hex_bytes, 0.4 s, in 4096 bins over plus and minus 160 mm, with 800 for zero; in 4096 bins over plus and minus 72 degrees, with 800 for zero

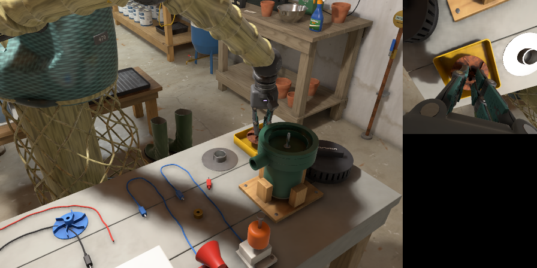R 183 611 904, 0 100 0, -100 0 7, 17. Camera 688, -1 57 82, 100 3 0

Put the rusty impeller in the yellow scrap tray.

7FB7E296F800800800FFF
